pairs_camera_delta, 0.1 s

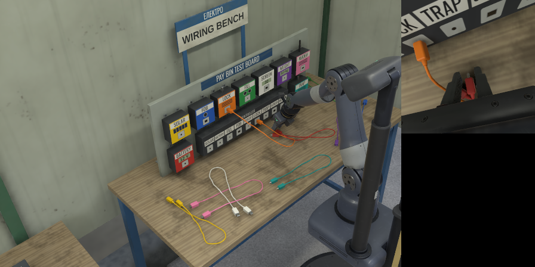R 351 -32 2064, -22 48 85, 81 -40 43, 25. Base. Camera 1242, -8 -81 -58

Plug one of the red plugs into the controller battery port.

position x=+1 y=+8 z=+6 rotation rx=+0.1 ry=+0.0 rz=+0.0 | base forward=+0 left=+0 turn_left=+0.0
